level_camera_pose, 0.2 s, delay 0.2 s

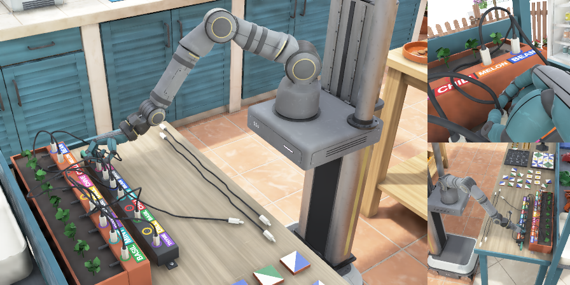R -326 782 1097, -24 56 -79, -96 -1 28, 0, tips 16 30 88, 16 47 89, 6 36 56. Base. Camera 841, 0 54 84, 100 0 0
R419696524476556421404499528000t500500500i500500500m500500500 B500500500

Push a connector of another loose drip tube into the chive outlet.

R421684534478556420404499526027t497482502i496526501m500501508
